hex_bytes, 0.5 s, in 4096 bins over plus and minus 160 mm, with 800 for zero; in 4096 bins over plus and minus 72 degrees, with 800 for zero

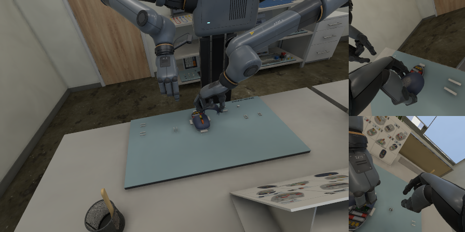R -44 324 514, 0 100 0, -3 0 -100, 2, tips 17 36 124, 25 66 124, 6 43 75, -13 40 66. L 86 419 535, 0 100 0, 96 0 -29, 57, tips 17 -7 124, 27 -80 124, 6 -81 124, -13 -42 57. Base. Camera 1259, -9 63 77, 99 14 0

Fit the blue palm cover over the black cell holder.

800800800800800800F9380080080080080080080080080080080080089C63F8407FB7F560D8FF800800800800800800800800800800800800800800800
